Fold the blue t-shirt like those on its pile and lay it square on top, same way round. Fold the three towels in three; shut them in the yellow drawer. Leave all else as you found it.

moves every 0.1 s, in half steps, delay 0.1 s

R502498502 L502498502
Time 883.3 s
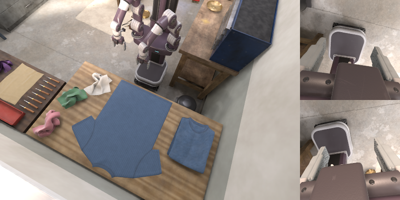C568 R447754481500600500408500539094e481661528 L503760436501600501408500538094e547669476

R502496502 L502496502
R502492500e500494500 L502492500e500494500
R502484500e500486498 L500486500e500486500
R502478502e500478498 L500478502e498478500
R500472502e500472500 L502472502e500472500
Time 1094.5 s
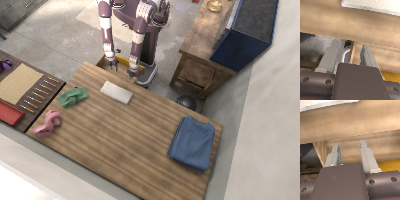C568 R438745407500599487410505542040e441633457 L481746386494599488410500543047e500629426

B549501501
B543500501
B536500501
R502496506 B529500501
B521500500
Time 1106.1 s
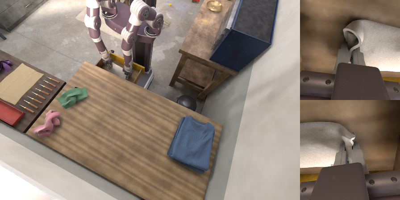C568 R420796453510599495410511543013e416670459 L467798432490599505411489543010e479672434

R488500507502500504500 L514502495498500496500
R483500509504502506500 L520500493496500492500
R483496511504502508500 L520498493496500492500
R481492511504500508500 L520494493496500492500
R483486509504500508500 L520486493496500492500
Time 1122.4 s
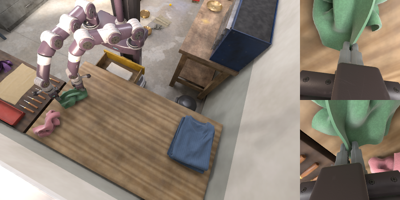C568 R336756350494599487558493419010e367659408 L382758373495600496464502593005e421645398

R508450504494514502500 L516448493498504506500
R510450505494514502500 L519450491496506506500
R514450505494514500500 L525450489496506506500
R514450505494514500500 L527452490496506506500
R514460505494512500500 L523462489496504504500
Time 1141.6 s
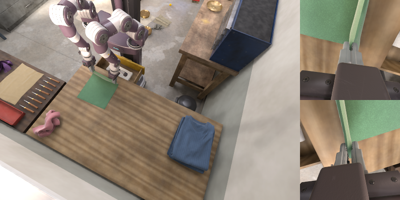C568 R397753414498598480456481412011e398629414 L445755391486598485542520589004e444630389

R518514539510500497500 L518514539508500492500
R512508527508500498500 L512508527506500494500
R505502514 L507504514
hold
L502498502502500500500
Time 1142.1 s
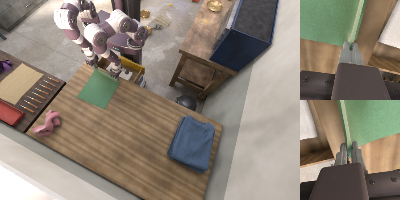C568 R400755420499599486456487411011e400631413 L448757397490599489543514589004e441633390

hold
hold
R495494488496498500500 L495494490498500502500
R488488473490498501500 L487488475494500506500
R480486457486498503500 L482486459490498507500
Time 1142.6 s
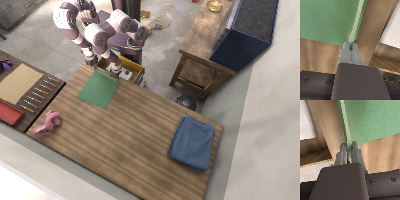C568 R398754417499599483457484411011e398630413 L447756394488598488542516589004e443632389

R475488444482498505500 L477486449485496511500
R474492436482496507500 L477490445483496511500
R474498436482496507500 L479496445483496511500
R474504436480498507500 L477504445483494513500
R475510440478498507500 L479510447481496513500
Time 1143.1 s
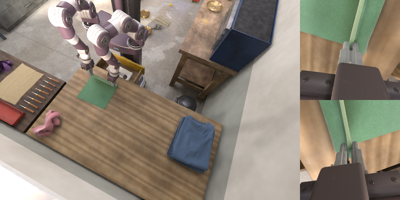C568 R391753400495594466461467414011e394631413 L441755379478594474536533587004e446632386

R479520449478498507500 L481518451479496513500
R482528457478498507500 L484528461481498513500
R489530477484498505500 L491532479485498511500
R498530496490500503500 L498530496
R504524506 L504522506
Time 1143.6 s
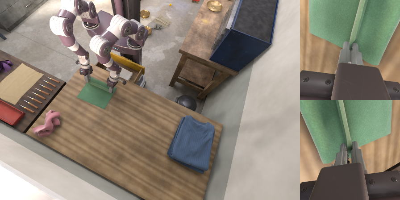C568 R387761390491587452464452420011e391643409 L437762370470587461530548583004e446644382

R505516510498500500500 L505516510498500502500
L504508506
R502502504
hold
hold
R502494504 L502494504
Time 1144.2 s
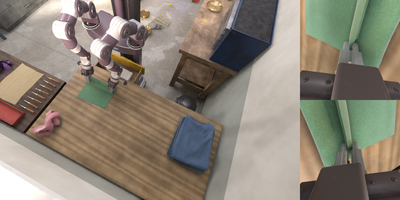C568 R388763391491587451464451421011e392646409 L437765371470586460530548582004e446648381

R504488508 L504488506
R505486512 L505488510
R505488512 L505490512
R505496514500500498500 L505496512500502500500
R505504516 L505502512
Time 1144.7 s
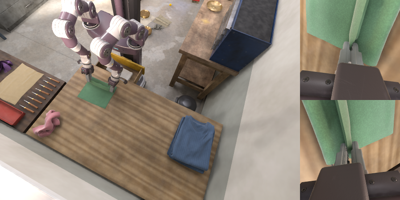C568 R389761393491587451464451421011e392644410 L438763373470587460530548582004e446646382

R505508512 L505506512
R505508510 L503508510
R502504506500502500500
R500500502 L502500502
hold
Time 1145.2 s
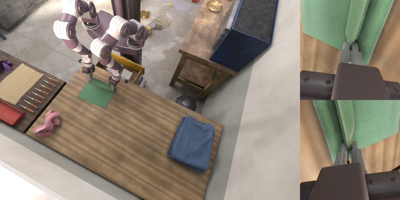C568 R390763396491587451463451421011e393646409 L439764375469587461531548582004e445648382

hold
R504486506502500500500 L504488506502500498500
R505474512506500498500 L505474510504500496500
R509464521510500497500 L509462519508500494500
R512458529514500497500 L512458529510500493500
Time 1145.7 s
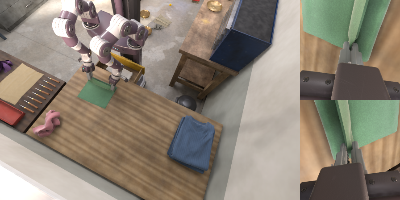C568 R391758398493589455462455419011e394639411 L440759377472589464532544584004e446641384

R516460537516498497500 L516462537513500491500
R517466545518498495500 L519468545517500489500
R521474553522500493500 L521474553519500487500
R521482553522500495500 L521482553519502487500
R514494533518500497500e508486496 L514496533515500491500e502484508
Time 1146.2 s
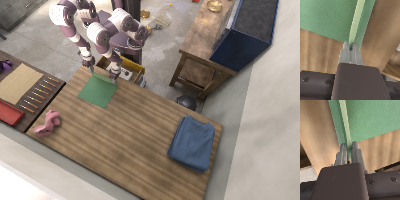C568 R396750410497596471462472412011e397627416 L445751389481596478536528589004e445629390

R504508508e500498492 L504508508508500494500e492502492
R493516484498500500500e495518490 L493514484500500500500
R486518467488500503500e489526485 L486518467492500506500
R480518457484500505500 L482518457485500511500
R479518453480500505500 L481516453483500511500
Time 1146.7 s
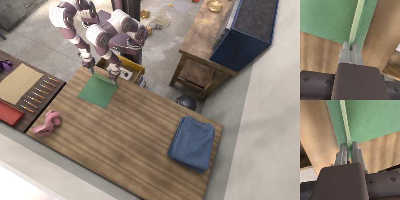C568 R394754405496595468462469413011e395631412 L443755384479595476536531588004e445633386

R481520453480500505500 L481518455481498511500
R482522459482500505500 L484524459481498511500
R489524475484500505500 L490526473487500509500
R497524490490500503500 L497524490492500506500
R500520500494500502500 L500518500
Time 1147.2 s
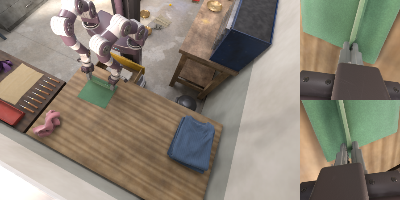C568 R390761395492589455463455418011e393642409 L439762375472589464532544584004e445644382

R502514504 L502512504
R500506504 L502506504
hold
hold
L500500500498500502500
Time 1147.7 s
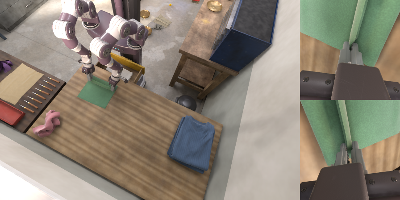C568 R390763396492588454464454419011e392645409 L440764375471589463532545584004e445646382

hold
L502498502
R500498502500500500515 L502498502500500500519
R500496500502500500500 L500494500502500498500
R500492498 L500490500
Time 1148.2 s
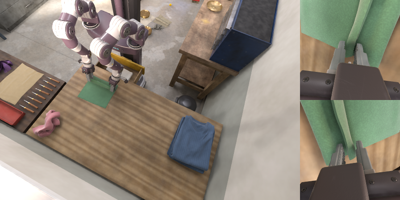C568 R390762396492589454464455419026e392644409 L439764375471589464532545584023e445646382

R500486498504500498500 L498488498502500498500
R498482496506500498500 L498484496504500496500
R496478494506500500500 L496478494506500494500
R496474492508500500500 L494472492506500494500
R495470488510500499500 L495470488506500494500
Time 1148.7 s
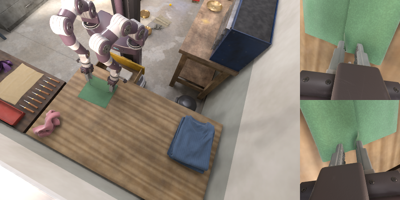C568 R389757394493591459463459416026e392636410 L439759373475591468534540585023e446638383

R493470484512500497500 L493468484508500492500
R489468479514500497500 L489466479511500491500
R489466477514500499500 L489466477511498491500
R493478486 L493478486506498494500
hold
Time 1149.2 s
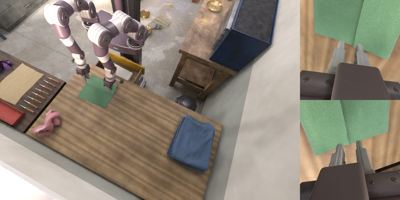C568 R386750389494595469463470412026e391626414 L436751368481595475535530589023e449627385

hold
L502498502
R500498500502502500514 L500498500502500500517
R495494488506502498500 L495494488504500496500
R490492473510500499500 L488490473508500492500
R480492457518500497500 L478490457515500489500
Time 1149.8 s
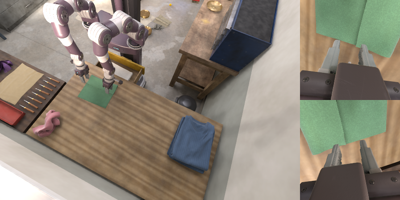C568 R385749386495596474462474411040e391625414 L435750365484596479536526590040e449626385

R475492442522500495500 L475492444517500485500
R471496438524500495500 L474494436519500485500
R471500438522500495500 L473498438519500485500
R471506438522500495500 L473504438519502487500
R473510442520500495500 L475510440517502489500
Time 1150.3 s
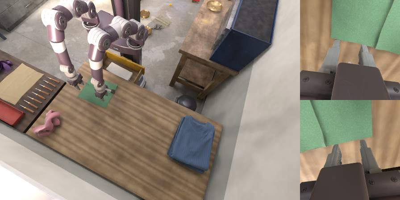C568 R377748369499600496461496408040e387633408 L427750348497600497539504592040e448632378

R479512455516500497500 L481512453513500491500
R486510469510500499500 L488508469508500492500
R493506486504500498500 L495504486
hold
hold
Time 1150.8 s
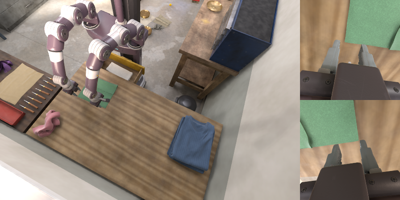C568 R373751361502600506461506408040e385644404 L424752340503600504539495592040e447641374

hold
R500514502 L502514504500498500500
R500530502 L504532506
R500542500 L506544506500496502500
R502550500498502500500 L508550508500496502500
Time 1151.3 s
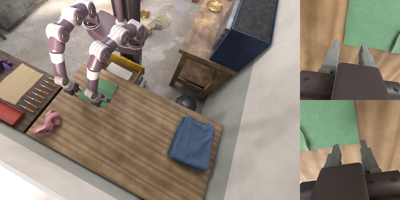C568 R373757361502600506461506408040e385649403 L425759341502600505537495593040e446646373

R502544502 L506546506500498502500
R500536504 L504536504
R500524502 L502524504500498500500
R500514502 L500512502
L500504502
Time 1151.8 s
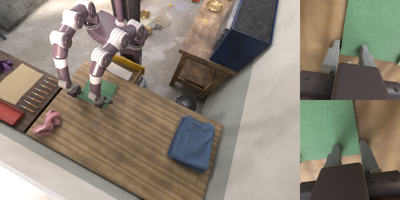C568 R373766361502600505461505408040e384656402 L425768341502600505536494593040e446653372

hold
hold
hold
L500504502
L500506502
R502502502
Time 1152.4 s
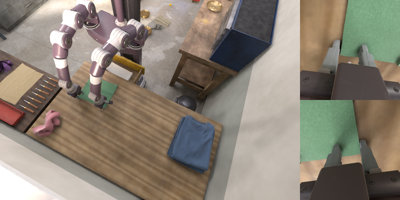C568 R373766361502600504461505408040e384657402 L425768341502600505536494593040e446654372

hold
hold
R500504502
R500506502
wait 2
R502506506502500498494 L502506506500500500494
R503506510 L504506508
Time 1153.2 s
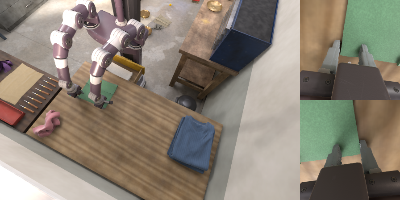C568 R374766361502600504461505408040e384657402 L425768341502600505536494593040e446654372

R503506510502500500494 L502504506498500502494
hold
R504506508502500500497
hold
hold
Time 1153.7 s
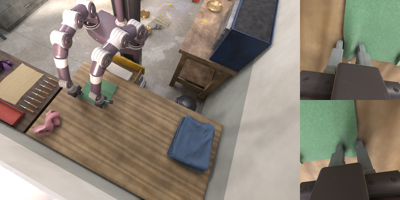C568 R374766361502600504460504408027e384656402 L426768342502600505536495593029e446653372

hold
R503506510502500498494 L502506506500500500494
R505506512 L503506510
R503506512502500500497 L504506508498500500494
hold
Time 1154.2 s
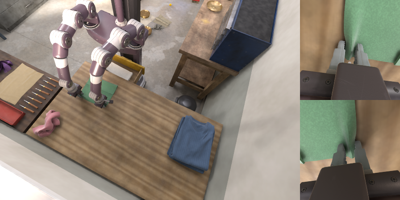C568 R374766362502600504460505408018e384656402 L426768343502600505536495593017e446652372

hold
R502506506
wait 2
R504506508502500500494 L502506506500500500494
R503506510 L504506508
R503506510500500500497
hold
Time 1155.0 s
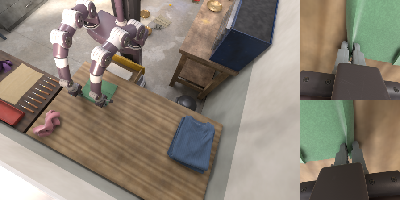C568 R375766363502600504460504408010e384655402 L426768344502600505536495593011e446652373

hold
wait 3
R503506510502500498497 L504506508500500500496
R505506514 L505506512
hold
R502506508502500500497 L504506506502500500497
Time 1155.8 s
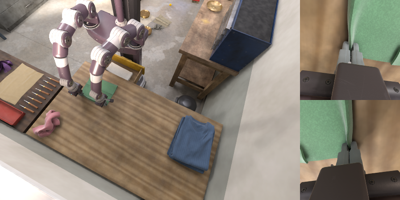C568 R375766364502600504460505408006e384654403 L427768345502600504536496593006e446651373

hold
hold
R504494508498498502500 L504496508496500502500
R505482512494496504500 L503484510492500504500
R507466514488496503504 L505468514488500505504
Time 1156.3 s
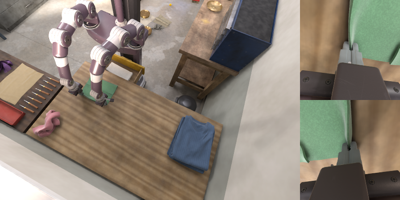C568 R375765365501600502461502408005e385651403 L427767346500600502536498593004e446648373

R509452521484494505500 L507454522486498507500
R512450529480494507500 L510450529483498511500
R514452531478496507500 L512452533481500513500
R516458537476500505500 L516458537479500513500
R516464543474500506500 L518464541477500515500
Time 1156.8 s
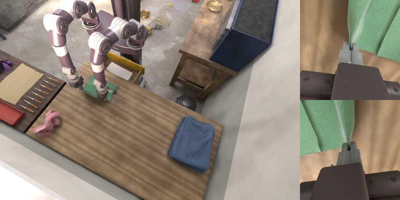C568 R379753372496598482465481408005e388632410 L430754353489598485534518592004e449631380

R517474549474500506500 L519476549477500517500
R521482553474500506500 L521486553479500519500
R523492553474500504500 L521494553479500519500
R521500553474500504500 L521502553481500517500
R521512553478500503500 L521514553483502515500
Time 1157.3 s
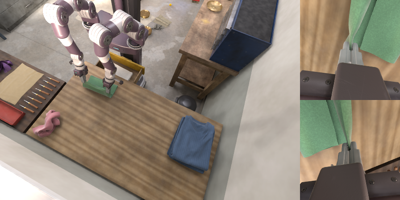C568 R384749387491590458467457416005e391628414 L436751368474590465529541586004e449629385

R521524551480498503500 L521524551485502515500
R517528545482498503500 L518528543487500513500
R514528535486500501500 L514530537489500511500
R512528529488500501500 L512530531491500510500
R511528525488500501500 L511530525494500508500
